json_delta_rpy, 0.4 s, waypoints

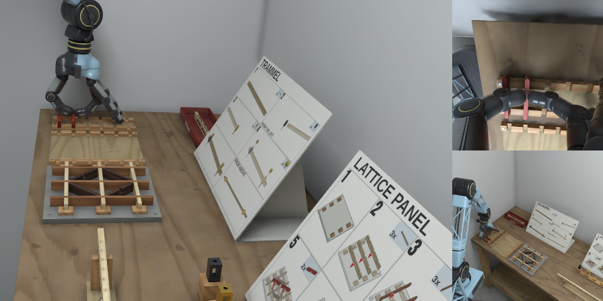R 582 102 12, -5 2 -100, 95 -30 -5, 1, tips 0 -14 158, 30 119 161, 0 10 160, -30 119 162. Camera 115 -1386 569, 51 78 -38, 86 -50 11

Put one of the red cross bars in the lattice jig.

{"arm": {"position": {"x": 0.2, "y": 0.1, "z": 13.3}, "grip": 0.00, "thumb": {"thumb_x": 0.0, "thumb_y": 5.0, "thumb_z": -3.0}, "index": {"index_x": 0.0, "index_y": -10.5, "index_z": 7.2}, "middle": {"middle_x": 0.0, "middle_y": -8.1, "middle_z": -3.9}, "ring": {"ring_x": 0.0, "ring_y": -5.6, "ring_z": 3.5}}}
